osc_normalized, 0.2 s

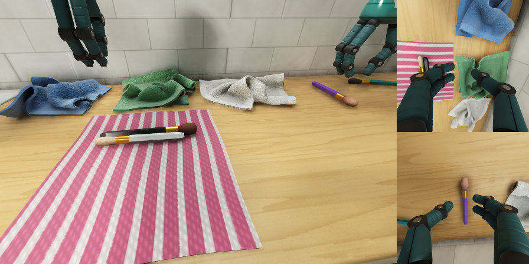R 516 -448 958, 0 0 -100, 11 99 0, 36, tips 0 -27 145, 12 26 147, -12 26 147. L 560 98 1003, 14 0 -99, 99 -6 14, 30, tips 0 24 146, 12 -23 147, -12 -23 147. Base. Head -11 35. Camera 197 -17 1060, 80 -16 -57, -19 -98 0

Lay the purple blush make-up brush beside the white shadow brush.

[0.001, -0.001, -0.002, 0.000, 0.000, 0.000, 0.43, 0.000, 0.000, 0.000, 0.000, 0.000, 0.000, 0.000, 0.000, 0.000, 0.000, 0.000, 0.000, 0.000, 0.000, 0.000, 0.52, 0.000, 0.000, 0.000, 0.000, 0.000, 0.000, 0.000, 0.000, 0.000, 0.175, 0.000, 0.000, 0.000, 0.000]
